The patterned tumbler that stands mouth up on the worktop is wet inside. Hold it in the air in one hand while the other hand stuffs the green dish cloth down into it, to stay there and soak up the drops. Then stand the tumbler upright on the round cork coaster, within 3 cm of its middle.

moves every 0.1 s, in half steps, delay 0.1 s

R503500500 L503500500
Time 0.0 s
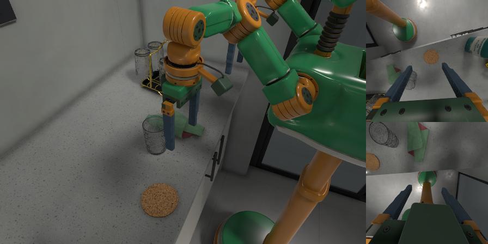C541 R543593421500600499556501583080e578548457 L500594344500600500444500417080e532544383

L496504495496502501500
R501502502 L484510487490504503500
R500506503498498501500 L464518472479508506500
R497508503 L442528457468512508500
R493510504498498501500 L422536445456516513500
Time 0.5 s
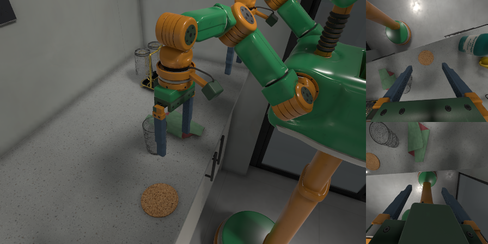C541 R542594421499600498555502583080e577549457 L494597339497599488440489420080e530547384

R490512503497496503500 L407538439451518516500
R488516505497494503500 L400532437448520522500
R487518503497494503500 L399524443448520525500e478556518
R485520504495494504500 L408514451448520527500
R484522505495492504500 L417508459449518529500
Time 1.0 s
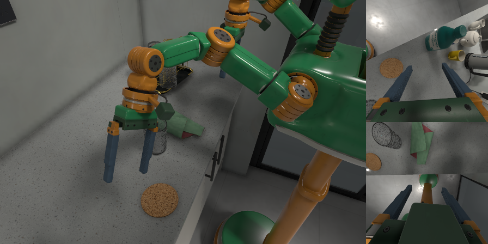C541 R538598422498600496552505586080e576551459 L468605324478583449434448445080e521561387

R479526506495492504500 L430508465448518527500
R475528507495492504500 L442512467448516525500
R475530507497490505500 L455514470448514525500
R474532506496490508500 L466514474445512524500
R474532506496490508500 L478510479445514524500
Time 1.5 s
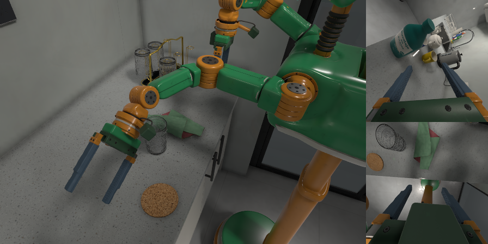C541 R531605424495599491544510589080e573556461 L451608315454543422444418487080e519581393

R475530507498490507500 L487504487448516522500
R475530507499490508500 L496496498450520521500
R474532506500492510500 L500488510451524519500
R474534506502492509500 L507482525451530516500
R475532507502490509500 L515478537455532511500
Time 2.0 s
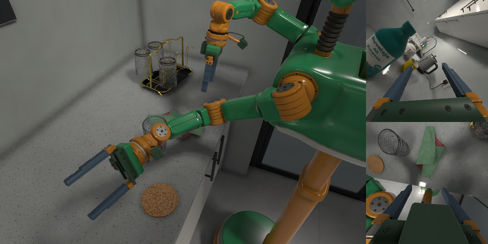C541 R522614426489599489535514593080e571562463 L447608315436494424463415537080e528613389

R474532509502490509500 L522478549455536508500
R474532509503490510500 L528478560457538504500
R474532509505490512500 L537482571459540500500
R472534507505490512500 L546488579458540499500
R472534507505490512500 L552496586459542495500
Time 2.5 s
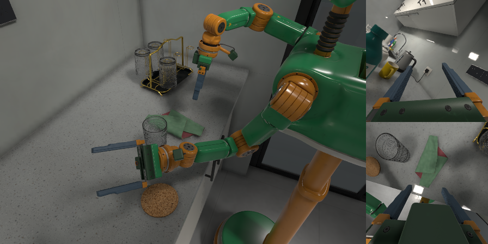C541 R514623428482598491525514596080e569568462 L454604331415468459487437576080e549633377

R472534507507490512500 L558504590460542489500
R474534509507490512500 L563510593460540489500
R474534509507492512500 L567520595460540486500
R475530507509492511500 L566532593462540482500
R475530507509492511500 L566542593464540481500
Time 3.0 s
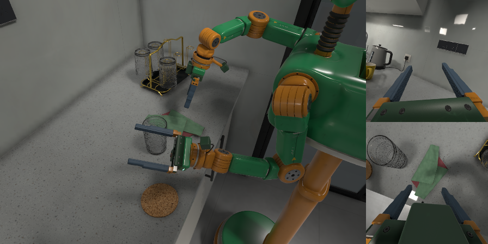C541 R506633430473596495515509598080e566573461 L470609356404473505514467593080e577636356

R477526506507492512500 L562554589464538478500
R481524505506494511500 L560564586464538475500
R484520505506496508500 L555576579463536474500e526474466
R487518506505496506500 L548588572464536472500e513484474
R490514503505496506500 L543590563467534473500e501496489
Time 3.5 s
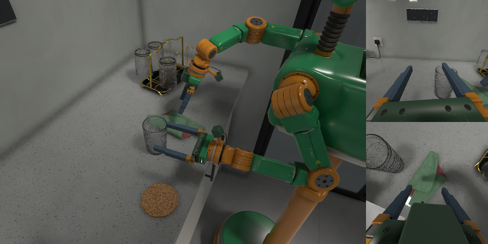C541 R500639432466594500509503600080e565577458 L486627379409504541541491591080e591627344

R493512504505496506500 L537584552470530476500
R494508502 L528566537476522481500
R497506503501498502500 L519544526483516486500
L511522514491510492500
R503500500501500502500 L507508505
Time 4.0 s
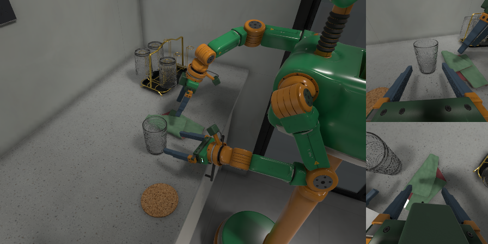C541 R497642433463593502506501600080e564580457 L494645389422530556558500581080e591628343

hold
hold
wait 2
R504498502
R506498501 L503498500
hold
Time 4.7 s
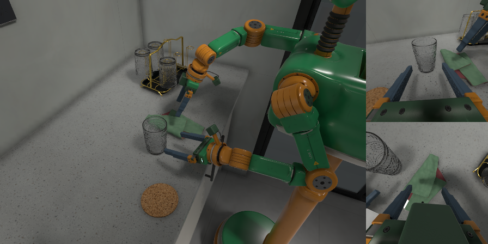C541 R498642433462593502506500600080e564579457 L494646390423531556559500581080e590628343

hold
L501500502
R503502500 L497504505
R503506500 L488510510
R503510500 L476518517
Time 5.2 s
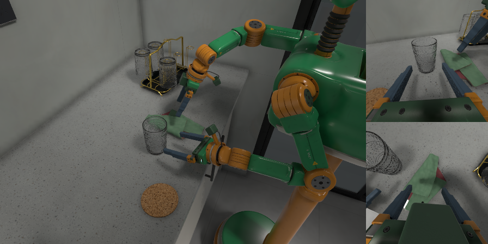C541 R498642433462593502506500600080e564579457 L493647390423531556559500581080e590628344

R502512499 L465524526
R499518498 L456526531
R500522497 L453526534
R499526496 L457522533
R499528496 L463516530
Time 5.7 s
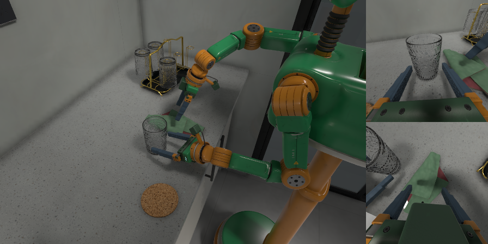C541 R497647432462593502506500600080e564582456 L481653398423531556559500581080e579635350

R500530497 L470512527
R500530497 L475512523
R500528497 L481510515
R500524497 L486506511500500500460
R500518497 L495502507500500500460
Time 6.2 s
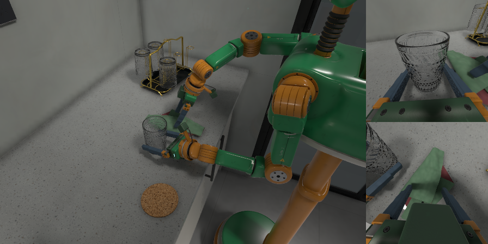C541 R496655431462593502506500600080e563587453 L474656404423531556559500581080e570637356

R500516497 L500500503500500500460
R502510499 L503500500500500500490
R503506500 L503500500500500500490
L503500500500500500490
R503500500
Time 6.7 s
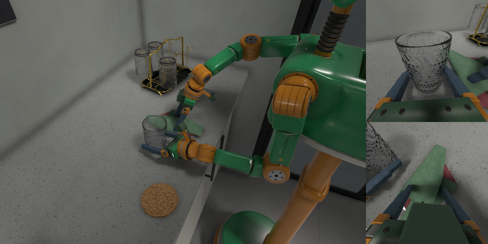C541 R495659431462593502506500600080e563590451 L473657404423531556559500581075e569637357

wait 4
R503500500
R503502500
R503504500
R503504500
R503504500
R504504499
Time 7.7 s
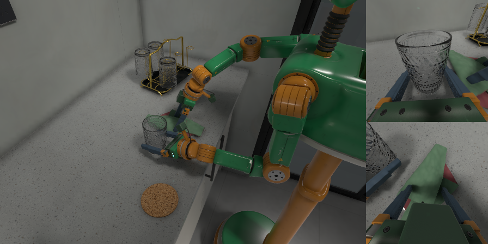C541 R495659431462593502506500600080e563590451 L473657404423531556559500581075e569637357

R506504501
R504504502
R503504500500500500490
R503504500500500500490
R503504500500500500490
